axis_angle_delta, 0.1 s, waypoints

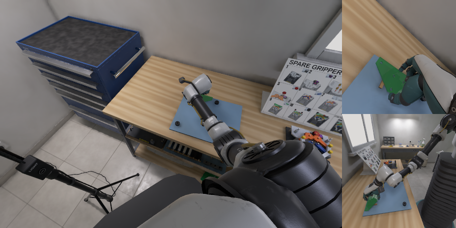R 501 -506 833, 0 0 -100, 61 -79 0, 40, tips 15 10 124, 15 85 125, 6 44 68, -10 40 60, -21 40 55. Base. Head -31 53. Camera 60 -44 1493, 51 -31 -80, -52 -85 0

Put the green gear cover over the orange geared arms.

position: -1.3 -0.3 2.7; rotation: 0.01 0.01 1.00 5.9; gripper: 2.6; thumb: 0.1 1.8 -0.2; index: 0.2 -1.8 -0.1; middle: 0.0 0.0 -0.3; ring: 0.0 0.1 -0.3; little: 0.0 0.1 -0.2
base: 0.0 0.0 0.0
head: 0.1 0.0
